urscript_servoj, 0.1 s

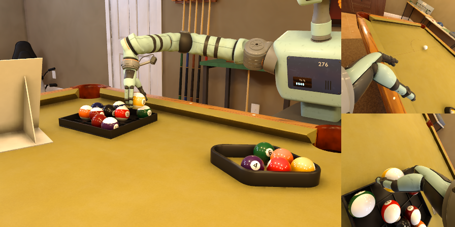R joints 74 94 -55 78 133 -79 -7, 572 -480 90, -17 -11 -98, 84 51 -20, 26, tips 57 24 96, 17 72 105, 3 52 106. L joints -38 43 112 141 135 -104 139, 244 471 273, 80 -38 -47, -22 -91 35, 81, tips 13 10 103, 18 -89 104, 3 -89 105. Torso joints 111. Base. Camera 1389 412 379, -73 -63 -27, -66 75 0
servoj([1.2894, 1.6368, -0.9575, 1.3631, 2.3184, -1.3779, -0.1271]) # right
rq_move(174) # right
set_thumb([0.057, 0.024, 0.096]) # right
set_index([0.017, 0.072, 0.105]) # right
set_middle([0.003, 0.052, 0.106]) # right
servoj([-0.6716, 0.7510, 1.9469, 2.4616, 2.3481, -1.8097, 2.4289]) # left
rq_move(0) # left
set_thumb([0.013, 0.010, 0.103]) # left
set_index([0.018, -0.089, 0.104]) # left
set_middle([0.003, -0.089, 0.105]) # left
set_torso([0.111])
set_base([0.000, 0.000, 0.0000])

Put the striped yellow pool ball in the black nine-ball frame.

servoj([1.2992, 1.6204, -0.9168, 1.4553, 2.3141, -1.3530, -0.1680]) # right
rq_move(223) # right
set_thumb([0.054, 0.030, 0.096]) # right
set_index([0.017, 0.067, 0.105]) # right
set_middle([0.004, 0.051, 0.105]) # right
servoj([-0.6713, 0.7513, 1.9460, 2.4615, 2.3475, -1.8096, 2.4287]) # left
set_base([0.000, 0.000, -0.0002])
